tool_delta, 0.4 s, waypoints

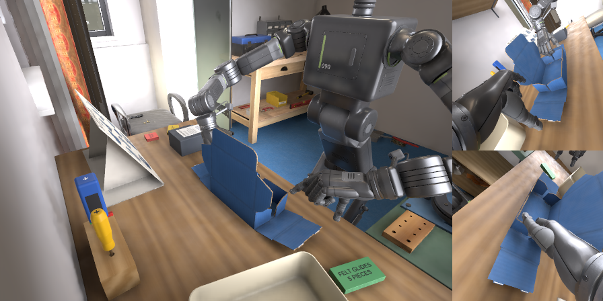R -23 502 747, -7 99 13, 57 14 -81, 0, tips 64 95 80, 23 81 105, 4 84 112, -13 77 105, -31 68 91. L 216 422 460, -35 93 15, 85 38 -38, 72, tips 15 12 123, 15 -106 124, 6 -44 74, -10 -40 66, -22 -39 60. Base. Camera 553, 0 51 86, 100 0 0

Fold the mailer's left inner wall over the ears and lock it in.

R502498512504502500500t500501500i501501501m500500500r498501502l500500500 L497513507500499498485t500488502i500514502m500500499r500500500l500500499
